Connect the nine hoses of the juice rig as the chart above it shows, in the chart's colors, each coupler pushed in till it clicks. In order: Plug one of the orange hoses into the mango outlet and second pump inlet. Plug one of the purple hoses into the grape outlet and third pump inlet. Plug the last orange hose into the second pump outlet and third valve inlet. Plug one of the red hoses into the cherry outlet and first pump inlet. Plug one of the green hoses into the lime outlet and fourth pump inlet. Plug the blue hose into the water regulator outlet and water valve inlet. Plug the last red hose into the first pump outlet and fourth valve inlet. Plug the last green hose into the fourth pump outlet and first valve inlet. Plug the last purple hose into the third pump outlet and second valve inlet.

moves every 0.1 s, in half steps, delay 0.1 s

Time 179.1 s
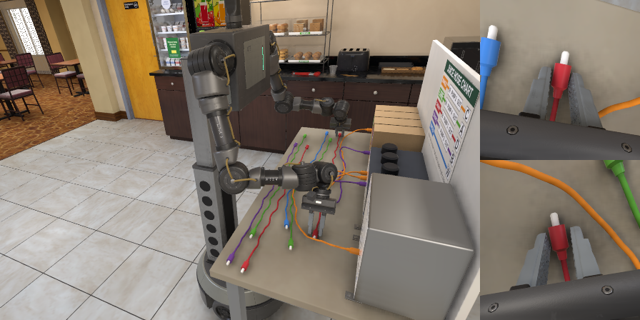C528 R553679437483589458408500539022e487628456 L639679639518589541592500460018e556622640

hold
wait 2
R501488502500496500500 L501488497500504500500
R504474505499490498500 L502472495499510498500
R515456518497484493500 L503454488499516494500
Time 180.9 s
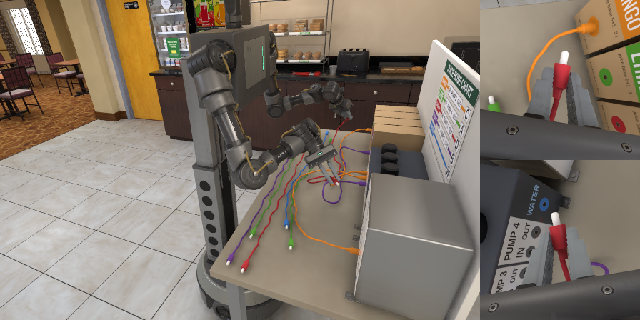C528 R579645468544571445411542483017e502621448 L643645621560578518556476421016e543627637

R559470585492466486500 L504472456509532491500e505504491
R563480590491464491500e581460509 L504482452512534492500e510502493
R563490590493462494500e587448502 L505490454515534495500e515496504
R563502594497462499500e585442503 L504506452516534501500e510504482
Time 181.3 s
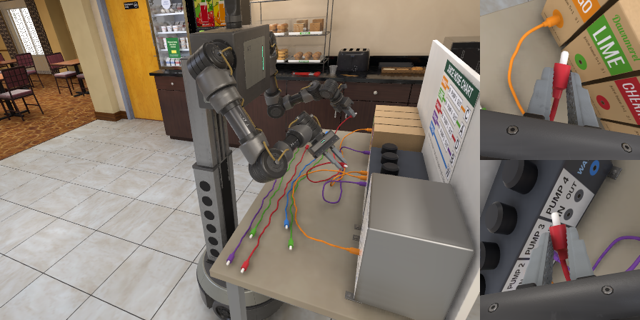C528 R590638485562562453422548461017e517614449 L644639612568573510535479409016e544627637

R559514592500464504500e576440507 L503512453518534505500e513502481
R556526589503464507500e566448514 L500524452517534508500e515504475
R555532587506464508500e552462522 L500532456518532510500e517506470
R553540586509464511500e537476529 L498540457517532512500e518508463
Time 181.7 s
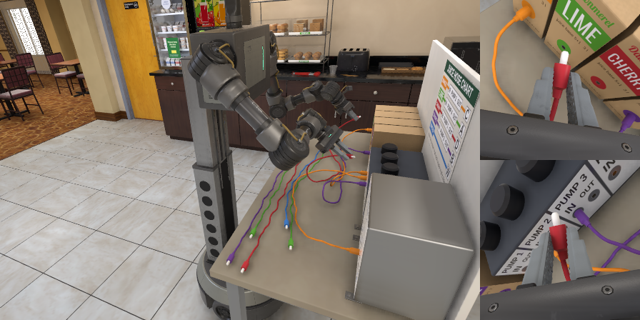C528 R603641503571562468433546442017e533602452 L645641602568574502513491401017e547627634

R552546584510466513500e530486537 L497544460518532516500e518506459
R548550581511466515500e525490541 L497548460516530517500e522504457
R546552580514466516500e527490545 L495552460517530518500
R544554581516468517500e524492548 L496556462515530519500
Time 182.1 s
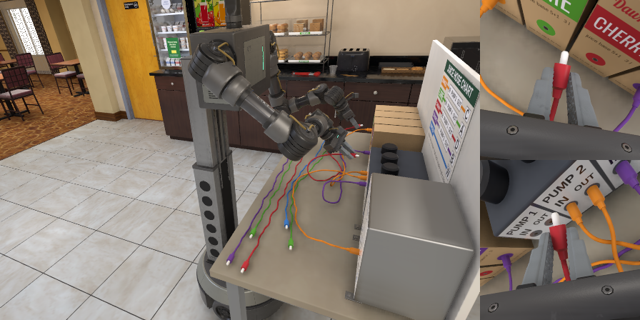C528 R613649520571569488445545430017e540598459 L645649594560580497491503400017e551628627

R542558578516470517500e521494552 L497556464515530519500
R537558562516470515500e517494547 L499558470512528517500
R531556543511472510500e512494536 L504554474508528512500
R521544521507476506500 L508544483503522507500
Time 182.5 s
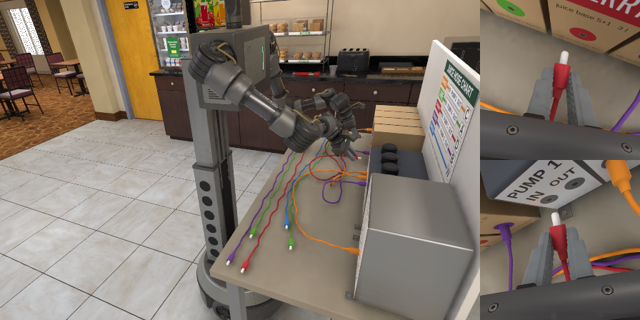C528 R621661534563577510455547424017e545597469 L644661587549587494470511405017e556628623

R512532508503484503500 L508530490501516502500
R504516500 L505516496500508500500
hold
hold
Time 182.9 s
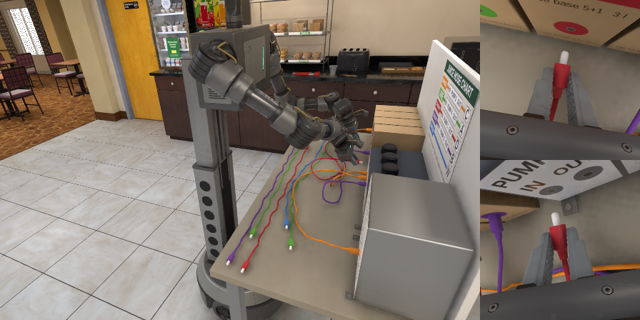C528 R625668537559578519463548420017e546596472 L646668585545589491459511410017e560625628

hold
hold
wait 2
R510500493 L511498495
R523500487 L522500490
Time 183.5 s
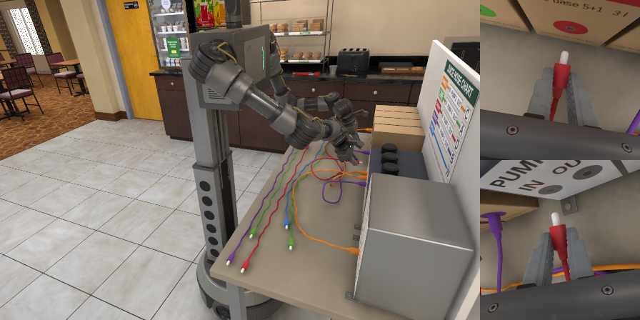C528 R625668537559578519463548420017e546596472 L646668585545589490459511410016e560625628

R529500487 L528500489
R527500488499500498500 L527500488
R529498487 L531498486
R533496485 L536498482
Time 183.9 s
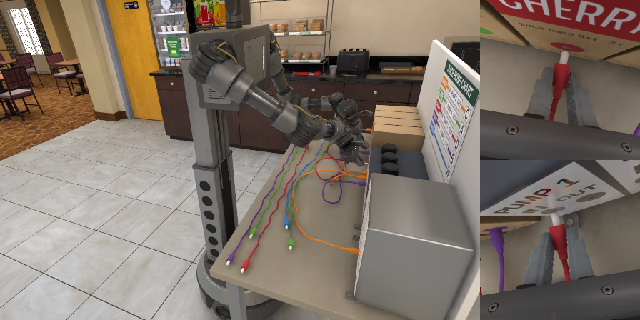C528 R630668534560578519463548420017e547595474 L651668582545589490459511410016e564624626

R539498480 L540498482
R547500478 L546500481
R543500483 L541500484
R530500489 L528498489
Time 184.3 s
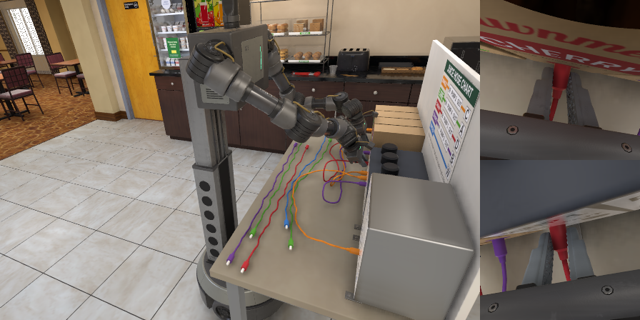C528 R633668533558579520464547420017e549593478 L655668581543590491458512410017e570621623

R516500493e502496490 L513500494498500495500
R502500499 L500498500
R500500500 L496498502
hold
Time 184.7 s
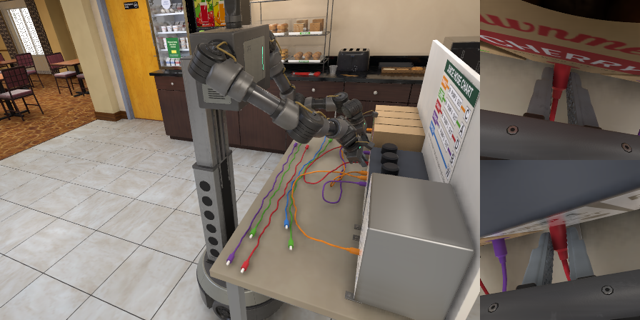C528 R633668533559578520464547420017e549593476 L655668581544589491459511410016e569622624

R502498499 L498498501
L499498498
hold
R501498497500500500510 L499498498500500500510
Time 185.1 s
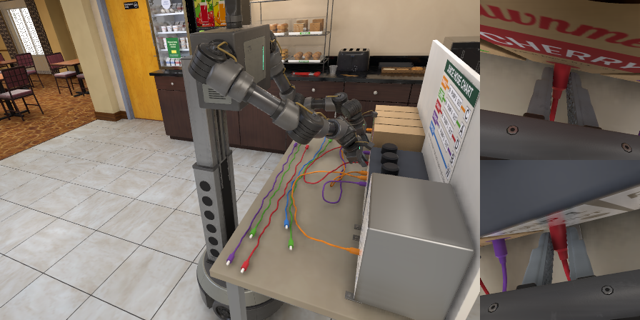C528 R633668533559578519464548420017e549593476 L655668581545589491458512410016e568622625

R502498499500500500505 L498498501500500500508
R501500497 L498498501
hold
R495496498 L497496499
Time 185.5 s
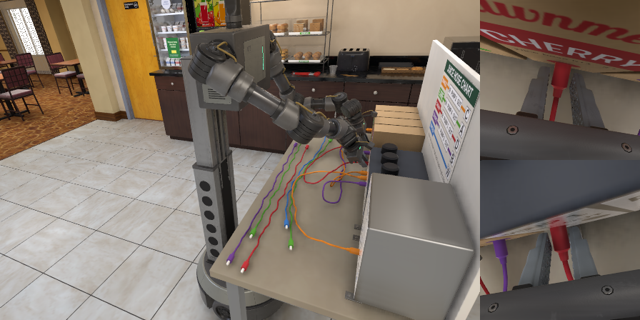C528 R633668533559578519464547420022e549593476 L655668581545589491459512410024e568622625

R490486498 L493486499
R477476488500502500500 L484474503500498500500
R458470475498506501500 L474466510500494500500
R440474459496514502500 L464472523498486501500
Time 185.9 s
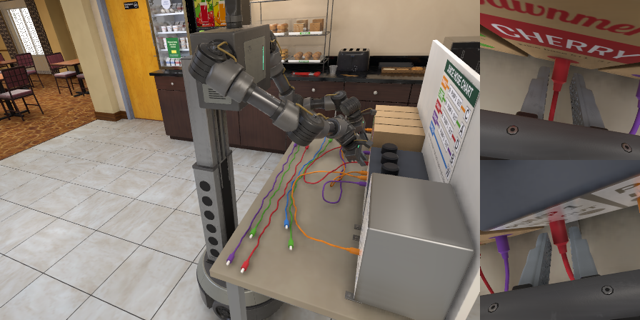C528 R630665532559578519463547420022e548593472 L653664581545589491459511409024e567623623

R421484442493522503500e466518430 L460484534498476501500
R412492428491526504500e458524433 L458494539498470501500
R409496421490530507500e441542443 L459496541498468501500
R410496418491532509500e415572464 L462496542498466501500
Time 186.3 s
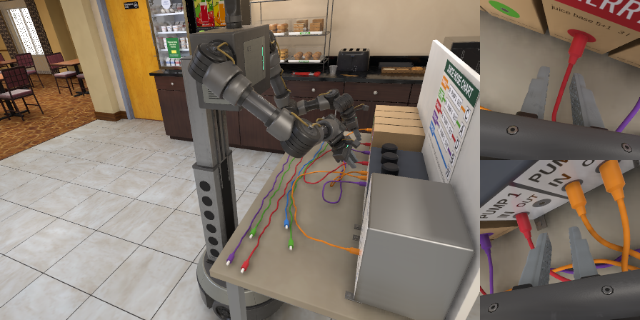C528 R615661520560580506451543424022e542596459 L645661588546589497474510404024e559628619

R408496414491532509500e396590484 L465496543498464501500
R411496411491532509500e385594504 L467496539498464501500
R413498406489534509500e381590524 L471496537497464499500
R417502404490536511500e384582540 L478496534497466499500
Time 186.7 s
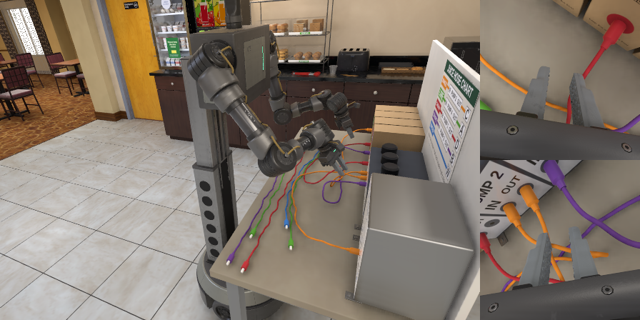C528 R597660503555583490433536435022e523612454 L638660596545589506499508400024e550631617

R417504401490536511500e388570549 L479500536498464501500
R419502401492536510500 L483500534498464501500
R420502398492536512500 L484500532497464499500
R420504398492536512503 L486498531497464499500
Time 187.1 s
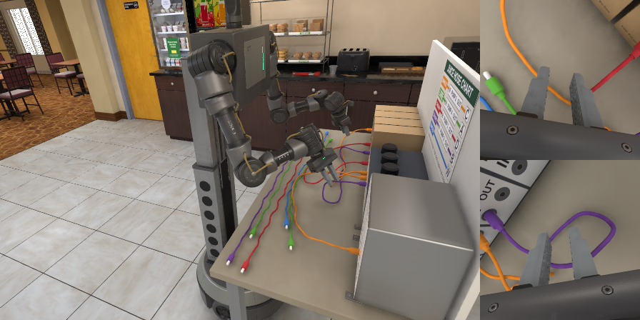C528 R581660483544586473417527451022e500626462 L634660603542589516523506403024e547631621

R421504400492536512500e429522524 L484500532497462499500
R420504398493536514500 L483504534497462499500
R417508401495536513500 L483506534499464498500
R415512405495534513500 L480508533499464498500
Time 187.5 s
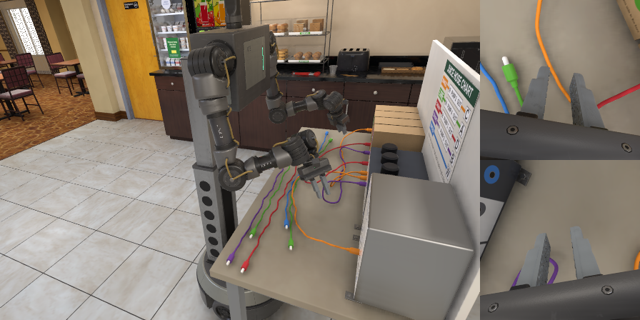C528 R566660463529588461406518472025e485632468 L631660609538589524547504412024e545631625

R415516409497534512500 L477512532499464498500
R415522411498534514500e451500498 L474520534497464499500
R414528414500534513500e454498495 L474526534497466499500e488496523
R415530416500532513500e456496490 L475530536497466499500e487494526
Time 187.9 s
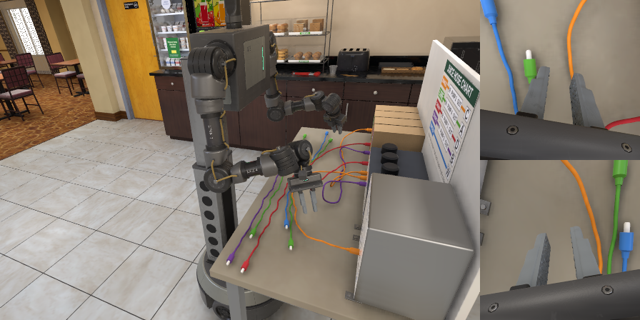C528 R549664445511589455401510494025e474632467 L626663616532589532568502426024e543630630

R415532416500532513500e455496483 L475532536499466498500e488494527
R427528428501528511500e465496485 L477528531499472498500
R445522448499520507500e474496487 L483522521499480498500
R468512468500512504500e486496493 L490512511499486498500
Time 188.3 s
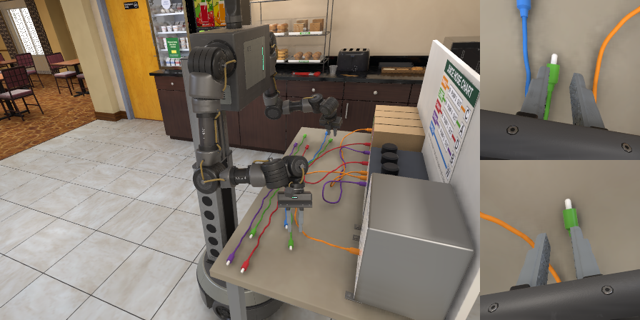C528 R534670429495589455401502514025e465632465 L621669622526589538581501442024e541628635

R485506487 L495506504
L499502503
hold
hold
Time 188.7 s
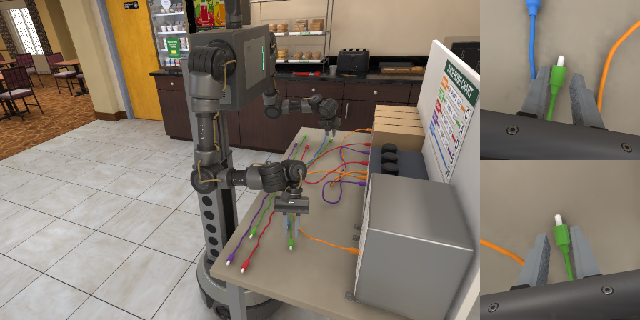C528 R531671427492589455402500518025e463631464 L621671623525589538584500446024e541628637

R499510498 L499510498
R499522498 L499522498
R499532498 L499532498
R502534499 L499534498
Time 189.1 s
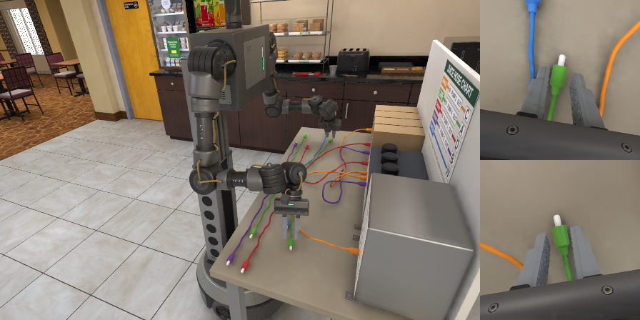C528 R531674427492589455402500518025e463631462 L621673623525589539584500446024e541627638

R502528499 L500530500
R500522500 L500522500498500501500
R500512500 L500512500
hold
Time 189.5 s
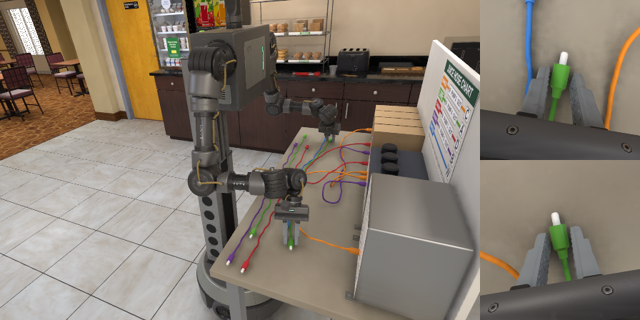C528 R531679426492589455402500518025e462629456 L621679623524589538584500446024e543625642

hold
R500500500500498500475 L500498500500500500475
hold
R500500500500500500500 L500500500
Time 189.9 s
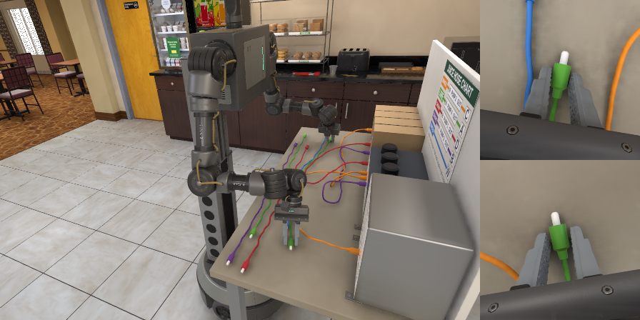C528 R531679426492589455401500517019e462629456 L621679623524589538584500446017e543626642

hold
hold
hold
R501488502500496500500 L502488499500504500500
R506472504499492498500 L504472498499510498500
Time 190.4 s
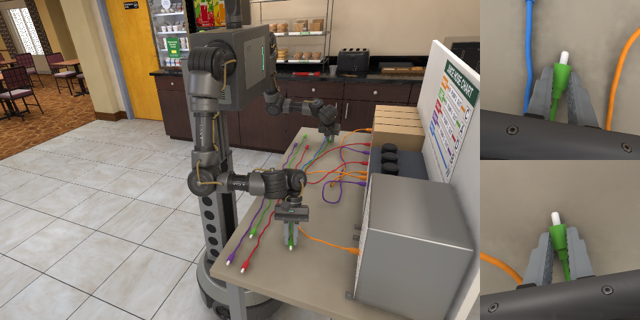C528 R531679426492589455401500517017e462629456 L621679623524589538584500446017e543626642

R520450511495484494500 L513450494498518492500
R536432516492478486500e504504514 L523432492497524488500
R553420524489474481500 L535422486496528482500
R563418528488472479500 L541420484495528480500
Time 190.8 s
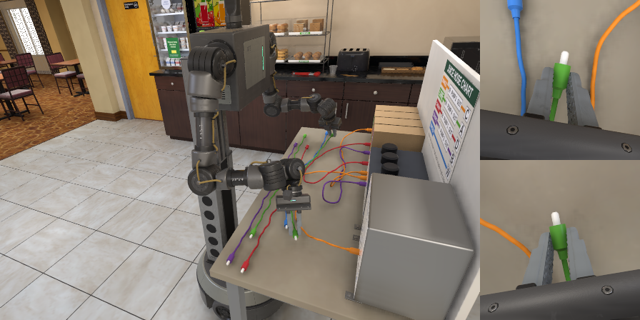C528 R536668429504588452400507505017e462630459 L624668622534588533576495435016e540626641

R570420532486472478500 L543420483498530477500e500502496
R569422536484470479500 L543422483498532477500e502504490
R568426539483470482500 L543424483501532478500e505500498
R567432542484470485500 L541430484504532480500e508502494
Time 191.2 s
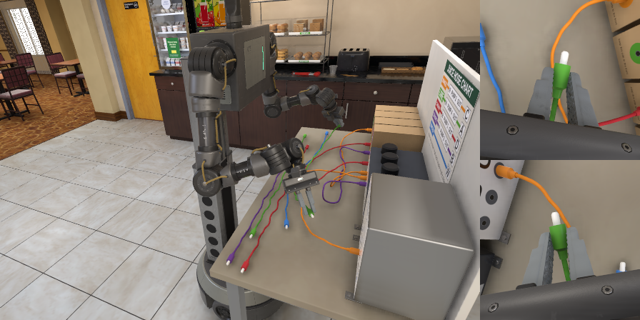C528 R549652436526580446404521484017e466629456 L632652618553582522559483421016e540627639

R568440544484468490500 L539438484507532481500e513498499
R570448547485468491500 L537448485510534484500
R569462550487468495500 L537462485512534488500
R567476551489468501500 L537476485515534493500
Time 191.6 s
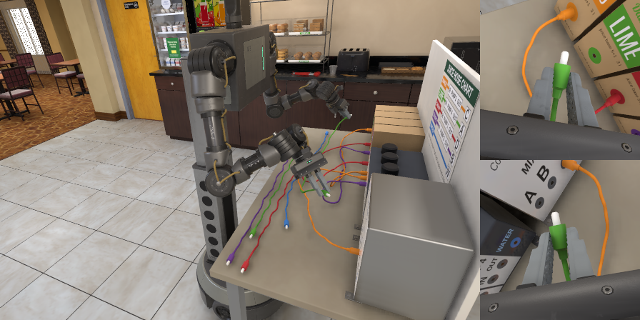C528 R563641445544571445411525461017e476628453 L640641615566574512537482409017e542627638

R565492550490466507500 L534492487517534499500
R563504550492466510500 L531504486519534502500
R556518549496468515500 L527518488520534506500
R552528551499470518500 L524528489519532509500e537476529
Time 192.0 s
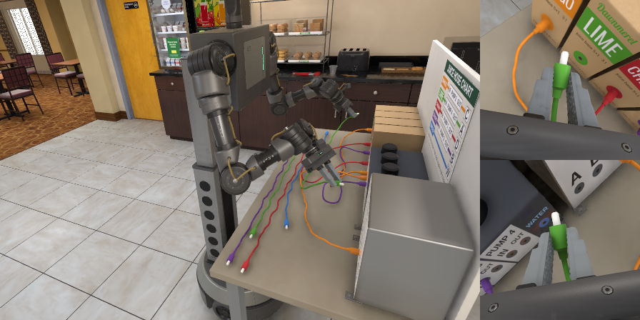C528 R576640455552570451421517441017e488626452 L646639612569573505515493401016e548625640

R549538550500470520500 L522538490521530512500
R544546548501470522500 L520546491520530515500
R541552547504472523500 L518552492519530518500
R539556546506474523500 L515554493518530520500
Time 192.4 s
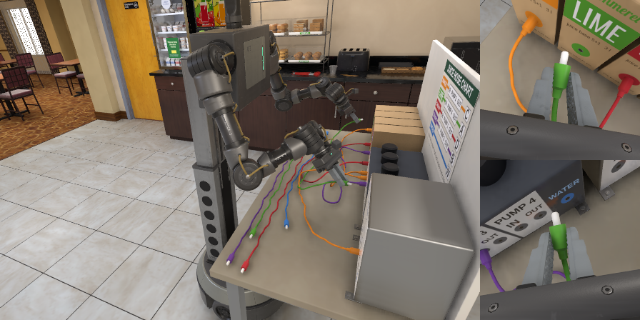C528 R585648464550577462434506426017e498625456 L651647610563578502493508401017e556620645

R535558548508474523500 L512556492518528520500
R532558545508474523500 L510558493515528519500
R530558537509474520500 L512560492514528516500
R526556523507476515500 L515554493510526513500
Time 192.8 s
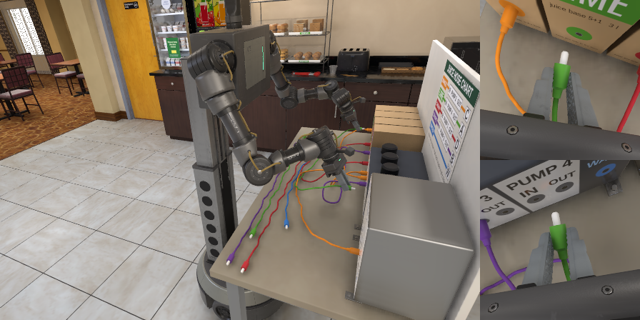C528 R592659473543586474447501415017e507623458 L653659609552585500472517406017e563617644

R519544509503480507500 L512544492505520506500
R513532499502486504500 L508528494501514502500
R505516498502492499500 L505516496500508500500
hold
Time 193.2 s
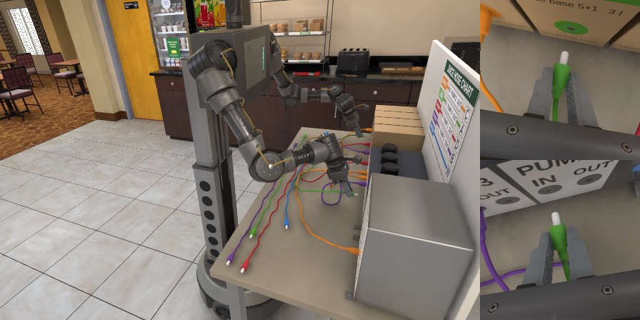C528 R596668475541589481458500409017e513617451 L656667607548588497459519411017e567615646

hold
hold
hold
hold
hold
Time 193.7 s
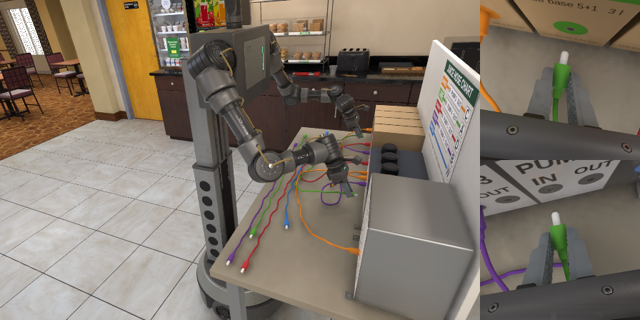C528 R596668475542589481459500409017e513616449 L656668607548588497459519411017e568615646

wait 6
R510500493 L509498496
R523500487 L520498491
R528498485 L527500488
R527500488 L529502487
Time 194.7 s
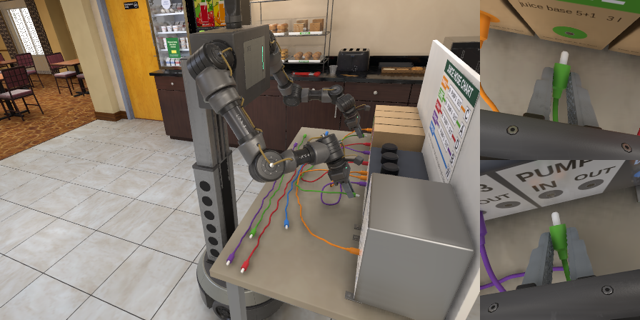C528 R598668474542589481458500409017e514615448 L658667607548588497459519411017e569614645

R531498486 L533500485
R533500485 L535498484
R538498483 L540498482
R544500480 L545500479
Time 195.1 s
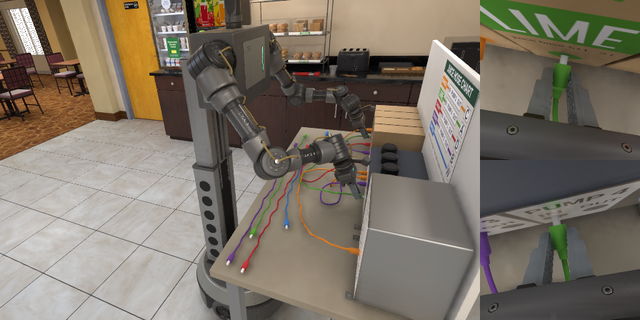C528 R603668472541589482459500409017e518612448 L663667604547588497459519411017e574613641

R540500482 L542500481
R529500487 L529498487
R515500493 L513498494
R502500499 L498498501
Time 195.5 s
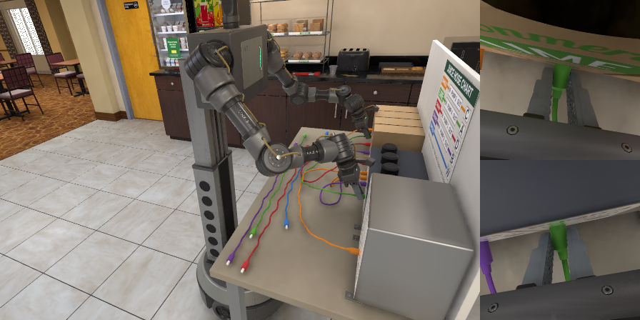C528 R605668471540590482459500409017e521611449 L665668603546589498459519411016e578612637

R498500501 L496498502
hold
hold
hold
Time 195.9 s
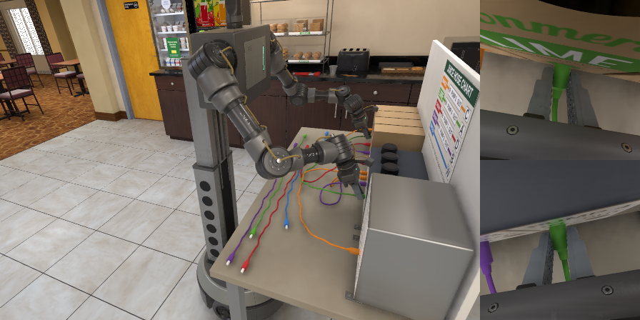C528 R605668471541589482459500409017e519612448 L665668603547588497459519411016e575613639

R499498498500500500510 L499498498499500498510
R499498498500500500508 L500498500499500498508
hold
hold
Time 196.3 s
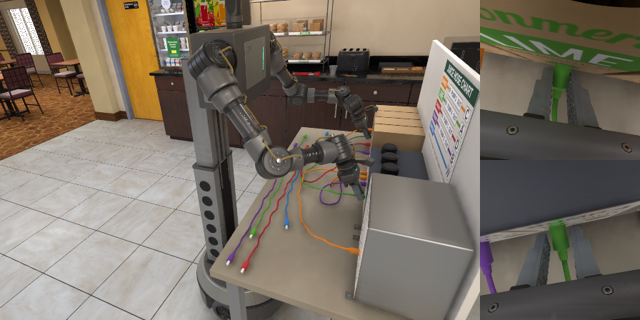C528 R605668471541589482459501409027e519612448 L665668603548588497459519411022e575613640

R496496502 L496496500
R494486505 L491486500
R484476507500502500500e492510512 L482476504500498500500
R470468507500506500500e487522528 L472468511500494500500
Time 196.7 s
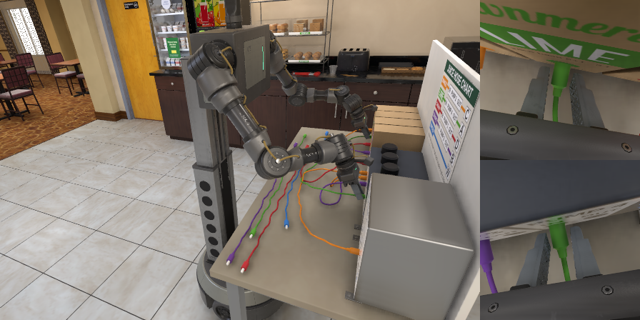C528 R604667471541589481459500409025e518612448 L665666603548588497459519411024e574613640

R453470504500514500500e468542550 L462472522498484501500
R437482498500522500500e444562574 L454482534498474501500
R428494491498528501500e425566581 L451494542496466502500
R423498487498532501500e424556574 L451498547496462502500
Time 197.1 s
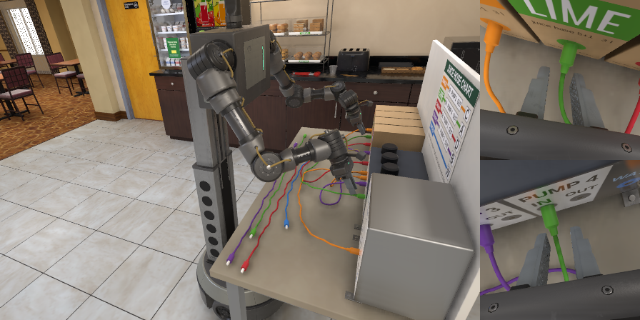C528 R596661472540589479451501413025e512620457 L658661607548588501468518407024e569616641

R424498484498532501500 L455498545495460502500
R431498483498532501500 L460496542496460502500
R438498480498532501500 L467498539496460502500
R442498478500534500500 L471498537496460500500
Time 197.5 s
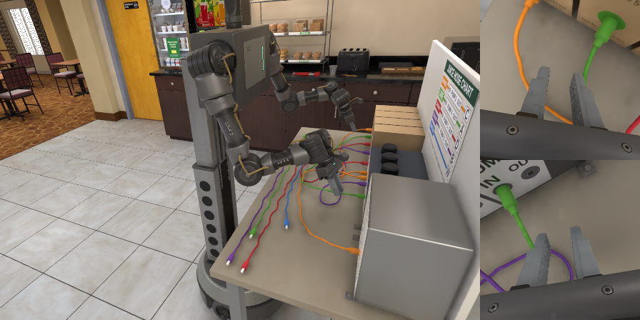C528 R582661469534589470434500425025e498629470 L649660616546588510494515401024e561622637

R445498477500532500500 L473500537496460500500
R448498478500532500500 L475500536496460500500
R450498477498532501500e473508517 L476498533496460500500
R452500476498532501500 L477498532497460499500
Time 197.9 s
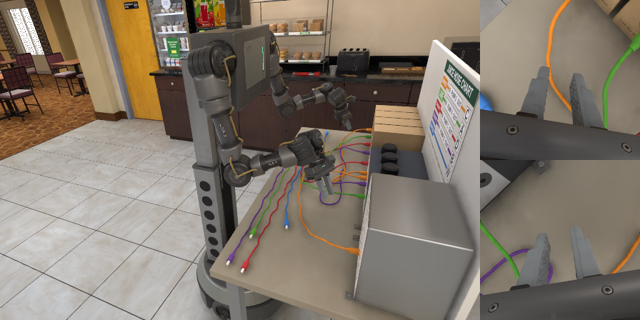C528 R571660465527589464419501441025e490632474 L643660624542589519521511403024e556626630

R450502477500532500500 L478500534497460499500
R448502478500532500500 L476502535497460499500
R444502479500532500500 L473502537497460497500
R442502483500532500500 L470502536497460497500
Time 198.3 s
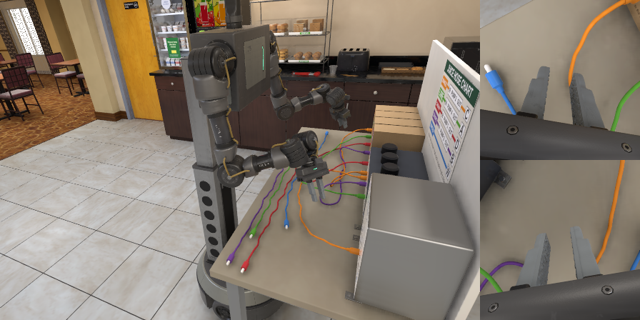C528 R561660460518589459408501461025e484633476 L639660631536589528546508412024e553628627

R439508482500532500500 L468508536497460497500
R439516482499530503500 L466514537497460497500
R439522482499530503500 L466522540498462496500
R438528484500532500500e458500499 L466526540498462496500
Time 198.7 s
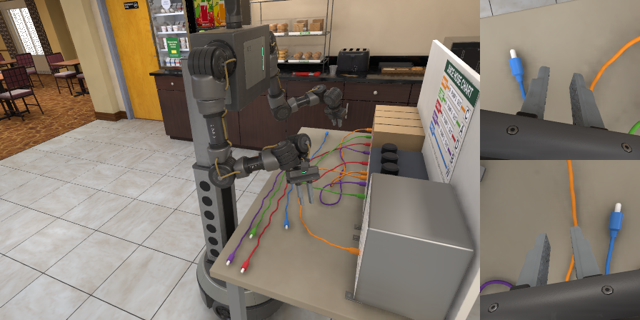C528 R549662456509589456402500481025e476634477 L632662638529589534569505428024e548629629

R438530484500532500500 L465530538498462496500
R439532486500530500500 L464532536496462495500
R448528487500528500500 L469528534498466496500
R462520489500520500500 L478520523498474496500
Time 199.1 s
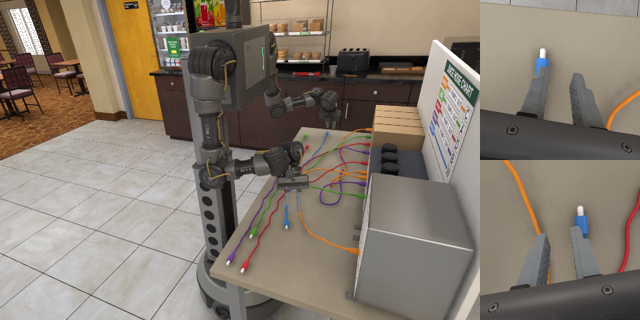C528 R536668453499589455400500503025e467634476 L625668646522589540586502449024e543628637

R477512493500512500500 L486512513499484498500
hold
R497500499500502500500
hold
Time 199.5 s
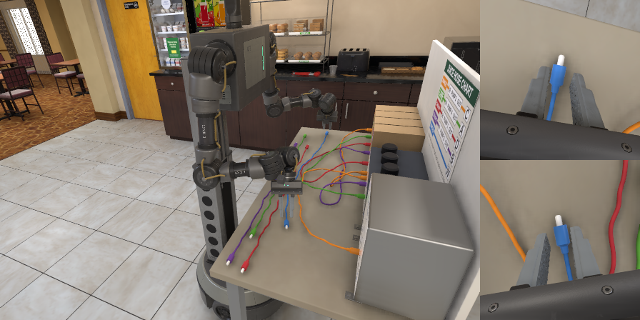C528 R531671452495589455401500513025e463633475 L622670649518589541592500460024e541627639

hold
R500512500 L500510500
R500524500 L502522499
R499532498 L500532500
